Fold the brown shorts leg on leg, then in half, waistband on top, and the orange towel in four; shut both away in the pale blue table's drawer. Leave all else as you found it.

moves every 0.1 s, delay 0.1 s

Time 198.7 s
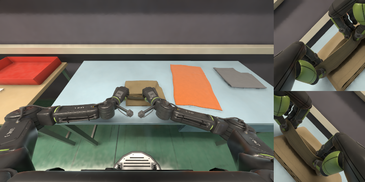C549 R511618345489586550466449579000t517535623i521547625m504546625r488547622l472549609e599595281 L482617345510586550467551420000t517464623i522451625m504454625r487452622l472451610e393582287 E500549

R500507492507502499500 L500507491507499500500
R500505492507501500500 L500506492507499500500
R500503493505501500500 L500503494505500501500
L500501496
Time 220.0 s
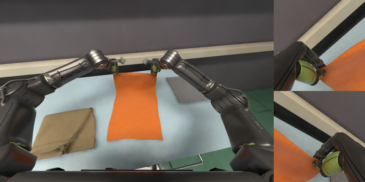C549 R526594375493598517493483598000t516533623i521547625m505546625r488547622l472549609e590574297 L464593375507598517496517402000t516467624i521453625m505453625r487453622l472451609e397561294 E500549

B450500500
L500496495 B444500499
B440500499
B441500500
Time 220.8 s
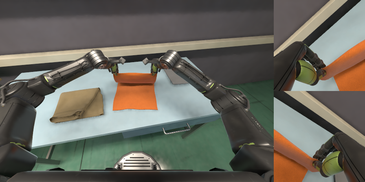C549 R526593377493598518493482598000t516533623i521547625m505546625r488547622l472549609e590574303 L464592376507598518496518402000t516467624i521453625m505453625r487453622l472451609e397561300 E500549

B488500500
hold
hold
hold
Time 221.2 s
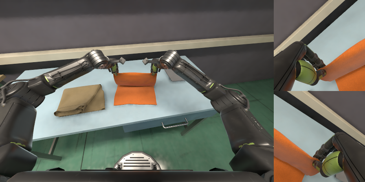C549 R526593377493598518493482598000t516533623i521547625m505546625r488547622l472549609e590574303 L464592376507598518496518402000t516467624i521453625m505453625r487453622l472451609e397561300 E500549

hold
hold
hold
hold
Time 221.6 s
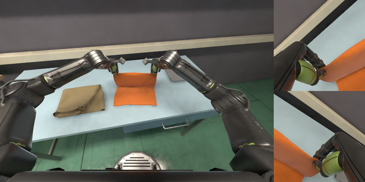C549 R526593376493598517493482598000t516533623i521547625m505546625r488547622l472549609e590574301 L464592375507598518496518402000t516467624i521453625m505453625r487453622l472451609e397561298 E500549

hold
hold
hold
R501500493502500500500 L500500493502500500500
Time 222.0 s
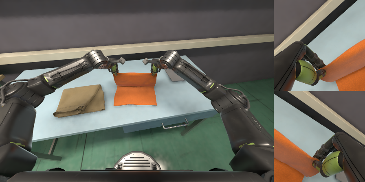C549 R526594376493598517493482598000t516533623i521547625m505546625r488547622l472549609e590574301 L464592375507598517496518402000t516467624i521453625m505453625r487453622l472451609e397561298 E500549

R501503487504500500500 L501502488504500500500
R502506482506500500500 L501506482506500500500
R502508478508500500500 L501508479508499501500
R502510477508500500500t504537482m500489493 L501510478508499501500
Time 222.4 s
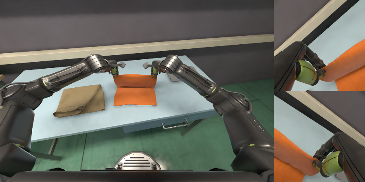C549 R526596371493597524493475597000t516533623i521547625m505546625r488547622l472549609e595578296 L464594370507597525496525403000t516467624i521453625m505453625r487453622l472451609e393564295 E500549

R502511478508501500500 L501510478508500500500
R501513478508501500500 L501512479508500500500
R501514479508500500500 L500513480508499500500
R501514480508500501500 L500515480508499500500
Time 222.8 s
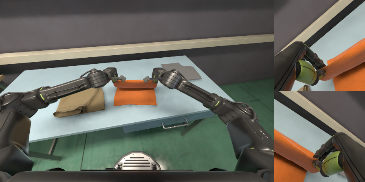C549 R526601362493593537494463593000t516533623i521548625m505546625r488547622l472549609e600585289 L464599362506593537497537407000t516467624i521453625m505453625r487453622l472451609e390570290 E500549

R501516481507501501500 L500516480507500501500e496512490
R500517482507501500500e506512485 L500517482507500501500e496511490
R501518483507501500500 L500518483507500500500
R501519485507500500500 L500519485507499500500
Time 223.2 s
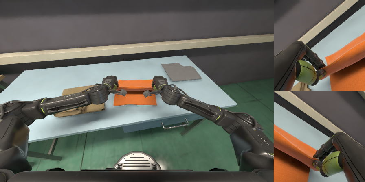C549 R527607355493589546495454589000t516534623i521548625m505547625r488547622l472549609e602589284 L464606355505589546498546411000t516467624i521453625m505453625r487453622l472451609e388575286 E500549

R500520486507500500500 L500519486507499500500
R501520488507501500500 L501520487507500500500
R501520489507501500500 L500520489507500501500
R500517492505500500500 L500517491506500501500
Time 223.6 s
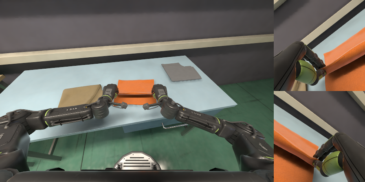C549 R527616350493583555496444583000t516534623i521549625m505547625r488547622l472549609e603596276 L465614349505583555498555417000t516467624i521453625m505453625r487453622l472451609e387582281 E500549

R500513494504500500500 L500513494504499500500
Re500501498 L500506497
L500501498501500500500
R501499500 L500499499
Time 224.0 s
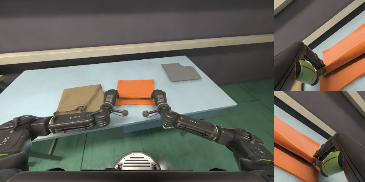C549 R527622348493580560496440580000t516534623i521549625m505547625r488547622l472549609e603599272 L465620347504580560499560420000t516467624i521453625m505453626r487453622l472451609e388587278 E500549

hold
R500499499
hold
R500501498 L500501498e499497502
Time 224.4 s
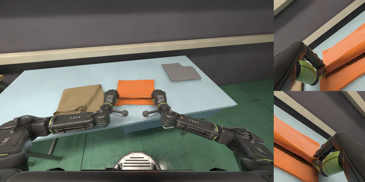C549 R527622348493580560496440580000t516534623i521549625m504547625r488547622l472549609e603599272 L465620347505580560499560420000t516467624i521453625m505453626r487453622l472451609e388587278 E500549

R501505495 L499505495
R501506494 L498505494
L499503496
hold
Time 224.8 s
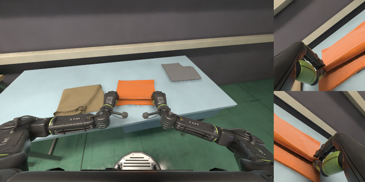C549 R527624346493580560496440580000t516534623i521549625m504547625r488547622l472549609e603600271 L464622346505580560499561420000t516467624i521453625m505453626r487453622l472451609e388587278 E500549

hold
hold
R500499498497500500500t503533484i497480489m501491494r500502500l500501500 L499499497496500501500t504465483i497518490m500509494r500498500l500499500
R501499495493500500500t501518494i499495497m500502498r499508500l498508501 L499499495492500501500t502480493i499503498m499498498r500492500l500493501
R501499492489500500500t499500500i500511500m500513501r499520502l499515500 L499499493489501500500t500499500i500487501m499489499r499485500l499485501
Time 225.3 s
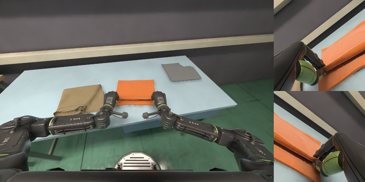C549 R527624346493581559496441581000t516534623i521549625m503546625r488547622l472549609e603599271 L464623345504581558498558419000t516467624i521453625m505452626r487453622l472451609e388587278 E500549

R501500491486499499500t499493501i499516500m501518500r500513500l500516500 L500500491487501500500t499506501i500483501m499485500r500483500l500483500
R501500490485499499500t498490502i499516500m501516500r501508499 L500500489486501500500t499509501i499482500m500485500l501491499
R500499489486499500500i499510500r501504499l501506500 L501500489486501499500i499489500l501494499
R500500488487499500500t500497501i500503500m501503500 L501500488486501499500t500503500i500497500m500497500
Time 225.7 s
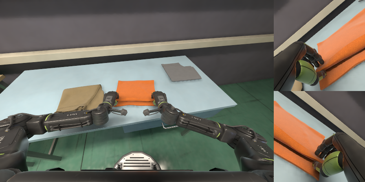C549 R527625342494591542495458591019t515530624i521564625m503564625r487563622l471566610e604597274 L464623341505590542498542410019t515470624i521436626m504437625r487435622l472434609e387583279 E500549

R500500488488499500500i500499500r500503500 L500499488488501500500
R500500488490499500500m500499500e502493506 L500499488490501500500t500499500i500502500e498491504
R500499488492499500500 L501499488492501500500
R500499488493499500500 L501499488493501500500i500501500
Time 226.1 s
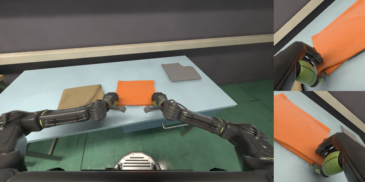C549 R527626336493597523493476597025t515527625i521567625m504567625r488567622l472568610e605593277 L464624335506597523496524403025t515473624i521433626m504434625r487433622l472431609e385579281 E500549

R500498488494499500500 L500498488494500500500
R501498488496500500500 L500498488495500500500
R501498488497500500500 L500498488496500500500
R500498490 L500498490
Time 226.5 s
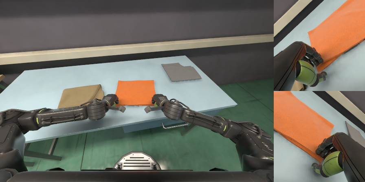C549 R527625331493598516493483598025t515527625i521567625m504566625r488567622l472568610e606593277 L464624330506599516496516401024t515473624i521434626m504434625r487433622l472431609e385578280 E500549

R500498493499500500500 L501498492
R500499496
R500499498
hold
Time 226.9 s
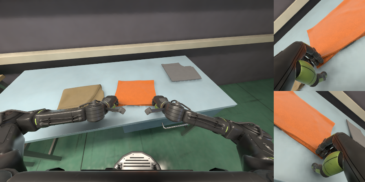C549 R527625328493599514493486599025t515527625i521567625m504566625r488567622l472568610e606593276 L465623327506599514496514401024t515473624i521434626m504434625r487433622l472431609e385578280 E500549

L500499499
R500497499t500495500i500505500m500506500r500506500l500506500 L500497499500501500500t500506500i500494500m500494500r500494500l500494500
R500487500499497499500t500490500i500510500m500511500r500511500l500511500 L500487499499503501500t500511500i500489500m500489500r500489500l500489500
R501476500498494497500 L500476500498506502500
R502472499498490497500 L501472503498510502500
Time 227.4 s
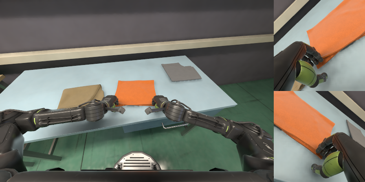C549 R527623328493599513491486599035t515522625i521572625m504572625r488573622l472574610e606592277 L465621327506599513494513401035t515478624i521428626m504428625r487428622l472426609e384577280 E500549

R502473498497486497500 L504474505497513502500e496477506
R502478497497485498500 L507478508497515502500
R503484496498485499500 L509484511497516502500
R504489494498485500500 L512487512497516502500
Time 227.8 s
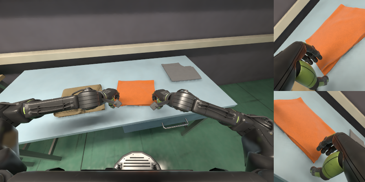C549 R528611327495600508469491595045t515517625i521577625m504577625r488578622l472579610e611582279 L467610330504600507472508404046t515484624i521423626m504423625r487423622l472421609e383567284 E500549

R504490494497485500500 L514488513498516502500
R504492494497484500500e513483493 L516489514498516502500
R504493494498484500500 L517491514498516502500
R504495494499485500500 L518492514498516501500
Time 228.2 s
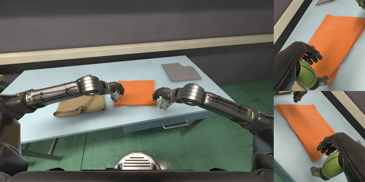C549 R530608325494600502447495585045t515517625i521577625m504577625r488578622l472579610e616575276 L473605336502600502449503414046t515484624i521423626m504423625r487422622l472421609e387563290 E500549

R503496494499485501500 L517493514499515501500
R502497495500485501500 L517494513499514501500
R500498495500485501500 L517495512499513501500
R499499496500484500500 L516496512500512501500
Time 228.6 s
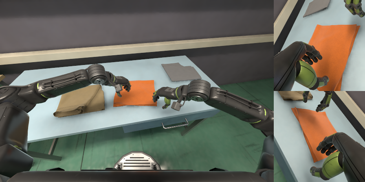C549 R531607323493600500431495572045t515517625i521577625m504577625r488578622l472579610e619572274 L480603342500600500432500426046t515484624i521423626m504423625r487422622l472421609e392562295 E500549

R498500496501484500500 L517497512500512501500
R497500496501485501500 L517498511499512501500
R496499496500485501500 L518498511500512501500
R494499496501485500500 L518498511500512501500
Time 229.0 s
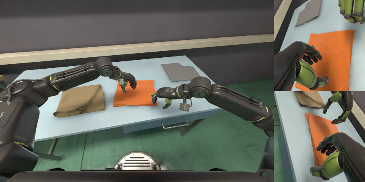C549 R530607321493600499416494554045t515517625i521577625m504577625r488578622l472579610e619572273 L487602347498600499420498440046t515484624i521423626m504423625r487422622l472421609e400561301 E500549

R492499496501484500500 L518499511500511501500
R491499496501484500500 L519500510500510500500
R491499496501485500500 L520501510500510500500e525498512
R490499496501485500500 L520502510500510501500
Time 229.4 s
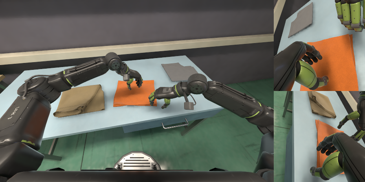C549 R527607320493600498405494532045t515517625i521577625m504577625r488578622l472579610e617573276 L496602352497600499411496455046t515484624i521423626m504423625r487422622l472421609e410561306 E500549

R489499496501484501500 L520502510500510501500
R488499496501484501500 L521503510500510500500
R488499497502485500500 L521504510500509500500
R490498497502488500500 L516504507500507500500
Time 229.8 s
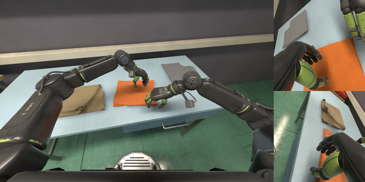C549 R523607318492600498401492508045t515517625i521577625m504577625r488578622l472579610e612575281 L505604358495600499405495470046t515484624i521423626m504423625r487422622l472421609e422561311 E500549

R492498497501491500500 L511503504500504500500
L505501502501502500500
R498499499500499500500
L499499499
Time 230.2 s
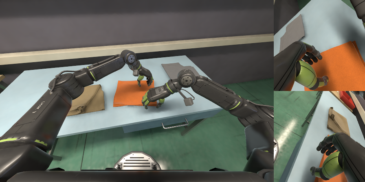C549 R519606318492600499400492494045t515517625i521577625m504577625r488578622l472579610e609576285 L511605360494600499403494478046t515484624i521423626m504423625r487422622l472421609e429562312 E500549

hold
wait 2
R498500499
L498499499
hold
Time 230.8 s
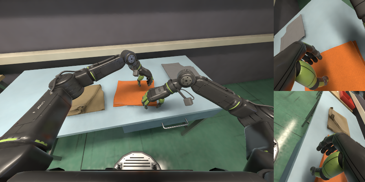C549 R519607318492600498401492494045t515517625i521577625m504577625r488578622l472579610e609576285 L511606360495600499403495477046t515484624i521423626m504423625r487422622l472421609e429562312 E500549

hold
R499499499
hold
B503501498
B513502491
B525504483
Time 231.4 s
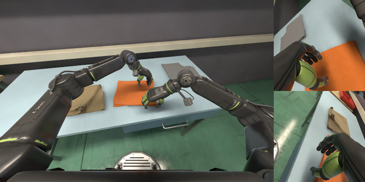C549 R519607318492600499401492494045t515517625i521577625m504577625r488578622l472579610e609576286 L510605361495600499403495477046t515484624i521423626m504423625r487422622l472421609e429562313 E500549

B536505476
B542506472
B543506471
B538506474
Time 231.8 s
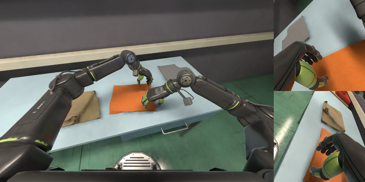C549 R519607318492600499401492494045t515517625i521577625m504577625r488578622l472579610e609576286 L510606361495600499403495477046t515484624i521423626m504423625r487422622l472421609e430562313 E500549

B528504481
B515502489
hold
hold
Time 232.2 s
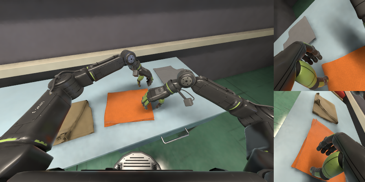C549 R519607316492600498401492494045t515517625i521577625m504577625r488578622l472579610e609576283 L511606359495600499403495477046t515484624i521423626m504423625r487422622l472421609e429562310 E500549

hold
hold
hold
hold
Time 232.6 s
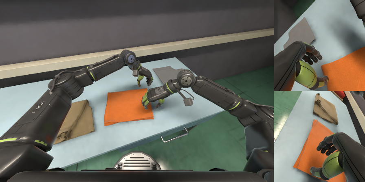C549 R519607318492600499401492494045t515517625i521577625m504577625r488578622l472579610e609576286 L510605361495600500403495477046t515484624i521423626m504423625r487422622l472421609e429562313 E500549

hold
hold
hold
hold
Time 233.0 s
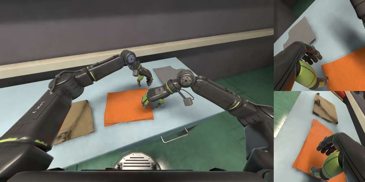C549 R519607318492600499401492494045t515517625i521577625m504577625r488578622l472579610e609576285 L510606360495600499403495477046t515484624i521423626m504423625r487422622l472421609e429562312 E500549

R498505500500498500500 L502505502500502500500
R497511501500496500500 L506511504500504500500
R497518502501495500500 L508518505500505500500
R497522502501494501500 L508522506500505500500
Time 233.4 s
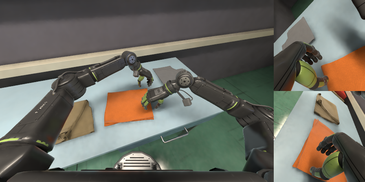C549 R519609318492600498401492491045t515517625i521577625m504577625r488578622l472579610e608577285 L512608362494600499402494480046t515484624i521423626m504423625r487422622l472421609e432563313 E500549

R497525500 L505524503
R497525499 L502523501500501499500
R498520499 L500520499
R499514499 L499514499
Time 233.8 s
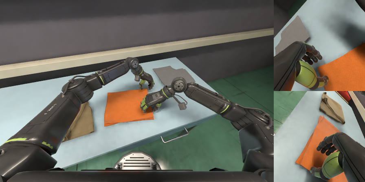C549 R518620319491600498401491486045t515517625i521577625m504577625r488578622l472579610e606582284 L514619364495600499401495485046t515484624i521423626m504423625r487422622l472421609e438569312 E500549

R499508499 L499507498
hold
L499499499
hold
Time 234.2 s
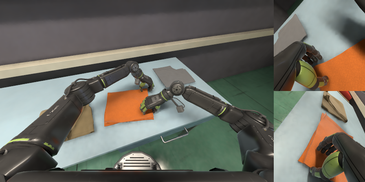C549 R518625319491600498401491486045t515517625i521577625m504577625r488578622l472579610e606584283 L515623364495600499401495485046t515484624i521423626m504423625r487422622l472421609e438571311 E500549

hold
R499500499 L499500499
R499502499 L499502499
R499503499 L499502499
R499503499 L499502499
R499503499 L498502498
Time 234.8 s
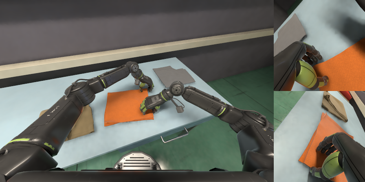C549 R518626319491600498401491486045t515517625i521577625m504577625r488578622l472579610e606584283 L515624364495600499401495485046t515484624i521423626m504423625r487422622l472421609e439572311 E500549

R499503499 L498503498
R499503499 L499502499
R499503499t500499499 L499502499
R499503499 L499502499
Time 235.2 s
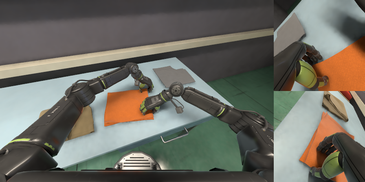C549 R517627319491600499401491486045t515517625i521577625m504577625r488578622l472579610e605585283 L514626364495600499401495485046t515484624i521423626m504423625r487422622l472421609e439572311 E500549

Rt500498500i500501500 L499503499
L499503499
Ri501501500
hold
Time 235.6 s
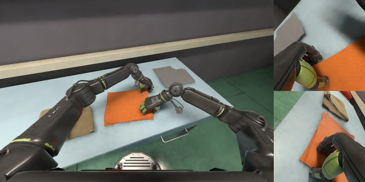C549 R517627319491600499401491486045t515517624i521577625m504577625r488578622l472579610e605585283 L515626364495600499401495485046t515484624i521423626m504423625r487422622l472421609e439573311 E500549

R499503499500499500500
Rm499500501 L498503499t500500501
hold
Ri500502500
Rt500498501m500501500
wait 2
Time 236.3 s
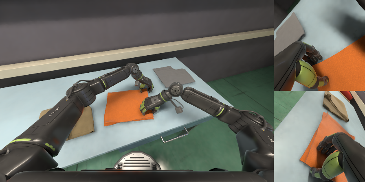C549 R517627319491600499402491485046t515517624i521578625m504577625r488578622l472579610e605585284 L515626364495600499401495485046t515484625i521423626m504423625r487422622l472421609e439573311 E500549

Rt500504500i500496500m500495500r500495500l500497500 Lt500495500i500505500m500505500r500505500l500506500
hold
Rt500504500i500495500m500495500r500495500l501497500 Lt500495500i500505500m500505500r500506500l500506500
Rt500504500i500495500m500495500r500495500l501496500 Lt500494500i500506500m500505500r500506500l500505500
Rt500504500m500495500r500495500 L499503499i500506500m500505500r500506500l500505500
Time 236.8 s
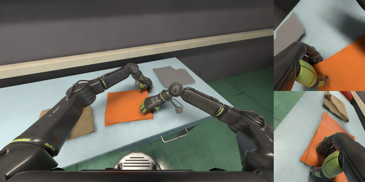C549 R517627319491600499402491485038t515520624i521574625m504573625r488572622l472576610e605585284 L514626364495600499401495485039t515482625i521428626m504428625r487428622l472427609e439573311 E500549

Rt500504500i500495500m500495500r500495500l500497500 Lt500493499i500506500m500505500r500506500l500505500
R501503500t501504500i500495500m500494500r500495500l500497500 Lt500498499i500506500m500505500r500506500l500505500
Rt501504500i500495500m500494500r500495500l500496500 Li500506500m500505500r500506500l500505500
R501504499t501504500i500495500m500494500r500495500l500496500 L499502499i500506500m500505500r500506500l500505500
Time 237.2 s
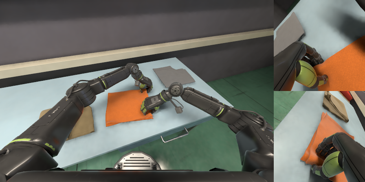C549 R517627319490600499402490485029t515524624i521569625m504567626r488566622l473572610e605585284 L514626364495600499401495485030t515481624i521436626m504435625r487436622l472434609e439573311 E500549

Rt500504500i500495500m500494499r500494500l500495500 L499502499i500506500m500505500r500506500l500505500
Rt500504500i500494500m500494500r500494500l500495500 L499503499i500506500m500505500r500506500l500505500
R501503499t500505500i500494500m500494500r500494500l500494500 Li500507499m500505500r500506499l500505500
Rt500505500i500494500m500495500r500494500l500494500 Li500507499m500505500r500506499l501505500
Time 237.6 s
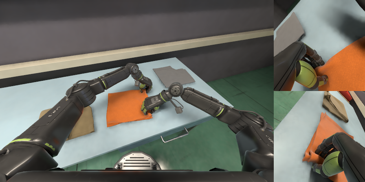C549 R517627319490599499402490485020t515528624i521564626m504562626r488559622l473566610e605585284 L515627364495600499401495485024t515481624i521443626m504441625r487444622l472440609e439573311 E500549

R502504499t500505500i500493500m500494500r500494499l500494500 Li500506499m500505500r500506500l501505500
Rt501506499i500492499m500494499r500494499l500494499 Li500505500m500505500r500505500l500505500
Rt501507500i500497499m500496500r500494499l500494499 L499504499i500504499m500505500r500505500l500505500
Rt501504499i500496499m500498499r500497500l500494500 Li500504499m500505500l500505500
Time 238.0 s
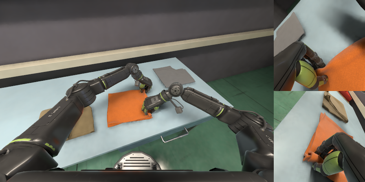C549 R517627319490599499402490485014t514530625i521559626m503558626r488553622l472558609e605585284 L515627364495600499401495485018t515481624i521450625m504447625r487450622l472446609e439573311 E500549

Rt501508498i500493498m501497499r500498500l500495500 L499503499m500505500
Rt502513496i499490497m501495498r500498500 Lt500492500i500501500m500500499
Rt502515496i499490497 Lt501487499i499503499m500501499l500501500
Rm500495498 Lt501483498i499505498m500502499
